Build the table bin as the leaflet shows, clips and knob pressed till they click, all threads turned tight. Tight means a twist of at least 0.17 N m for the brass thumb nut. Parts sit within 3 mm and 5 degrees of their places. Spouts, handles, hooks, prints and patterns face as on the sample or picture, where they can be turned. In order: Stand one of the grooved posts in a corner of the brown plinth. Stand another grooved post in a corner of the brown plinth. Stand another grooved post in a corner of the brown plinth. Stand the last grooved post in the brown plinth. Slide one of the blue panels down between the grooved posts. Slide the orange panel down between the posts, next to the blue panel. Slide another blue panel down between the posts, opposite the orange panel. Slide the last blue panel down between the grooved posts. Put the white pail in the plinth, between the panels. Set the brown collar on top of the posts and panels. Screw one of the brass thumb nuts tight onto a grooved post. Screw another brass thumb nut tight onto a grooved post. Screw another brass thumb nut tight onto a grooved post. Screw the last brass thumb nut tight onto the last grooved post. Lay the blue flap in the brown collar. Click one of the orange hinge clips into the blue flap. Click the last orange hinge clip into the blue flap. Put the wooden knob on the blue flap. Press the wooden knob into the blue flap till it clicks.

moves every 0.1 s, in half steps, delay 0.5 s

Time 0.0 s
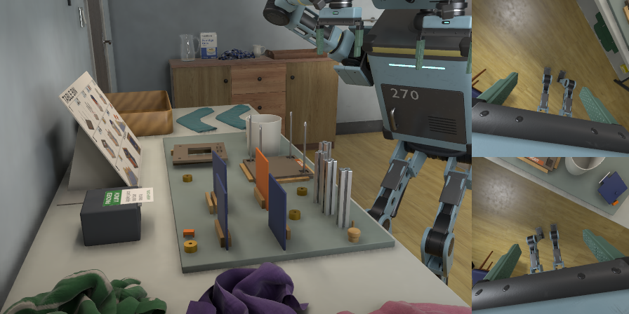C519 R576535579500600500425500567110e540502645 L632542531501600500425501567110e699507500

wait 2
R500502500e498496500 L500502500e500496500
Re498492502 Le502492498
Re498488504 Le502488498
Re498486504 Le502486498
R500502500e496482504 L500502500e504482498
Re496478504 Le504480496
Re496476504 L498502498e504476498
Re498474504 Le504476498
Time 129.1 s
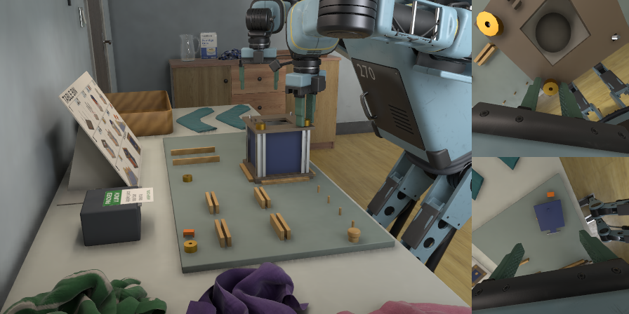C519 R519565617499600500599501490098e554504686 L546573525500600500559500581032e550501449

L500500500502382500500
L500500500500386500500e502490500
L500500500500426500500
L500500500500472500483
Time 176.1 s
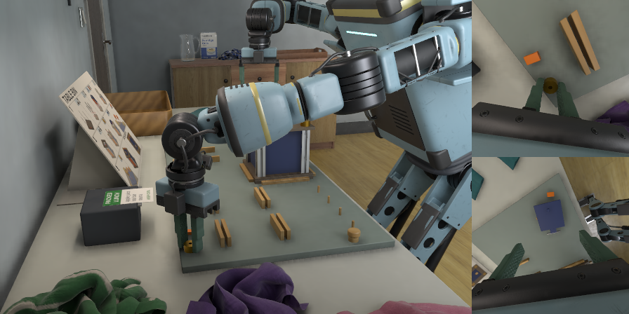C519 R519565617499600500599501490098e554504686 L479608435501600499583499444024e553532444

L519428536500470500500
L531436557500452500500
L540454574500440500500
L543464582500434500500
L545462584502430500500e513470483
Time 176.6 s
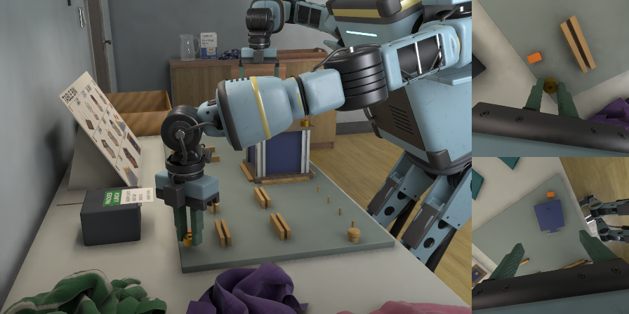C519 R519565617499600500599501490098e554504686 L479603436501600499584499446024e553531443

L547460586502428500500e511468489
L549462590502428498500e504474496
L549462592502426498500e500476502
L549460592502424500500e493478507
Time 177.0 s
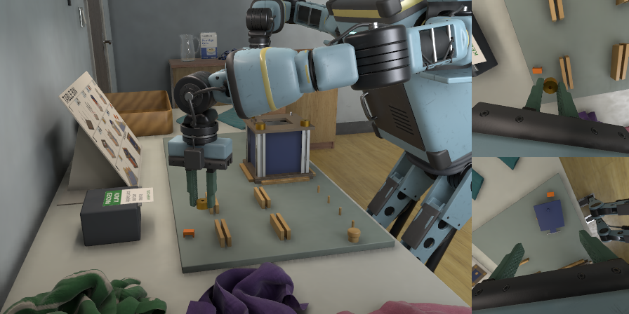C519 R519565616499600500599501490098e554504686 L486591449500600498598500480024e559521434

L548456594500422500500e491476511
L552458597500422498500e484470521
L550456596502422500500
L550458596502420500500
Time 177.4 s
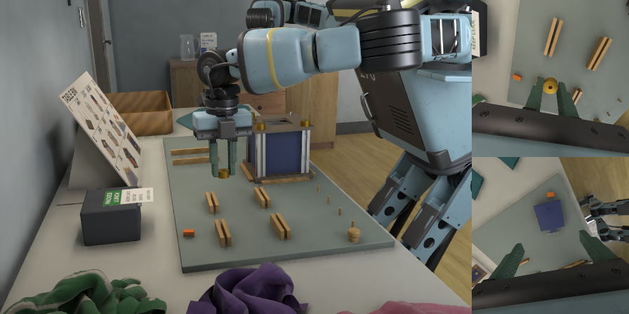C519 R519565617499600500599501490098e554504686 L496582468500600499594500533024e562515431

L552462597502420498500
L550464598500420500500e472466544
L552478599500420500500e470464554
Re500500500 L554486603502420500500e472446568
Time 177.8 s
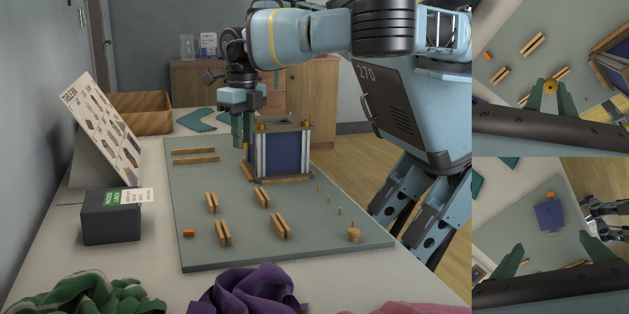C519 R519565616499600500599501490098e554504686 L507573489500600498561501579024e560509434

L556496605502420500500e477420586
L557500607502418500500e486406601
L557502607502416500500e487428607
L557504607502416500500
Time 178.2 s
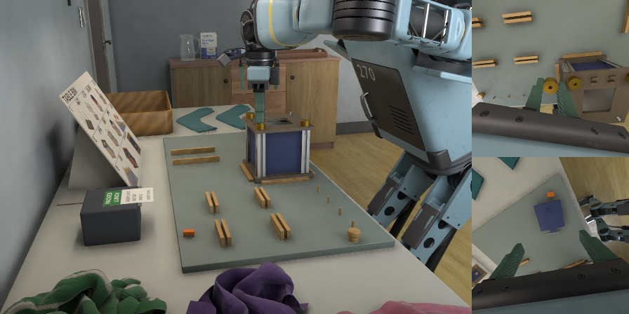C519 R519565616499600500599501490098e554504686 L517565510500600498506502600024e555502442

L550506594502426500500
L542506578502440500500
L526512548502462500500
L512518523502482500500
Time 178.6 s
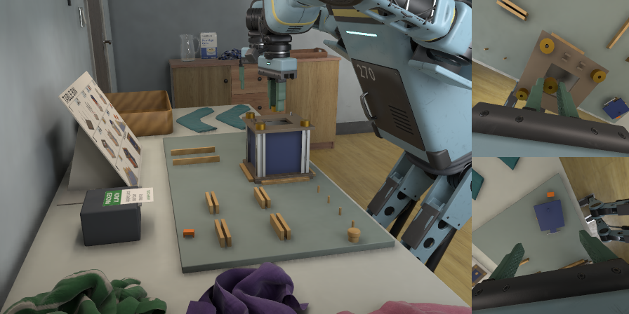C519 R519565617499600500599501490098e554504686 L529564533500600499448501585024e549486460

L503514506
hold
L500500500500500500500
hold
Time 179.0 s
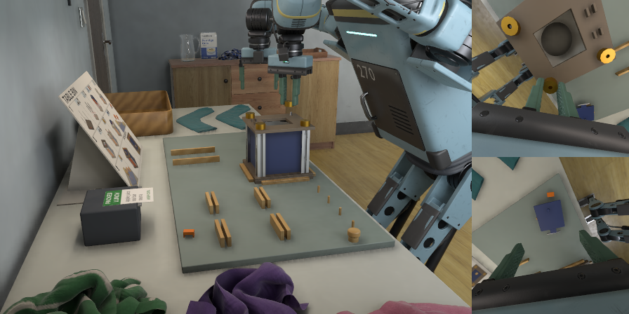C519 R519565617499600500599501490098e554504686 L539566552500600499413500550024e546480481

hold
L498502500500494500500
L500504498500488500500
L500506498500486500500
L500506500498484500500e503492508
